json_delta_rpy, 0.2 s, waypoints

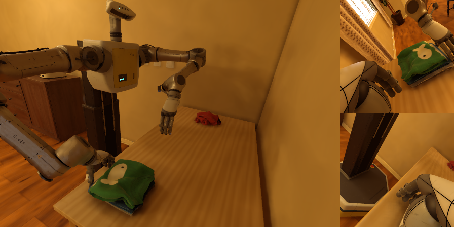R 309 -417 785, 0 0 -100, -22 98 0, 104, tips 9 -10 133, 25 113 135, 6 113 135, -12 113 131. L 492 -168 954, 0 -1 -100, -25 97 -1, 53, tips 13 -16 134, 25 -86 136, 7 -86 136, -12 -86 132. Base. Camera 777 -768 1313, -37 84 -39, 90 43 8

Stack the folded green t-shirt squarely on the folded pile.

{"right": {"position": {"x": 2.8, "y": 0.0, "z": -0.1}, "rotation": {"roll": 0.1, "pitch": 0.1, "yaw": -0.8}, "thumb": {"thumb_x": 0.3, "thumb_y": -0.1, "thumb_z": 0.3}, "index": {"index_x": -0.1, "index_y": -0.6, "index_z": 0.0}, "middle": {"middle_x": -0.1, "middle_y": 0.2, "middle_z": 0.0}, "ring": {"ring_x": -0.4, "ring_y": -0.5, "ring_z": -0.2}}, "left": {"position": {"x": 0.1, "y": 0.1, "z": 0.1}, "grip": 0.52, "thumb": {"thumb_x": -0.2, "thumb_y": -0.3, "thumb_z": 0.0}, "index": {"index_x": 0.0, "index_y": -0.2, "index_z": 0.0}, "middle": {"middle_x": 0.0, "middle_y": -0.1, "middle_z": 0.0}, "ring": {"ring_x": 0.0, "ring_y": 0.7, "ring_z": 0.0}}}
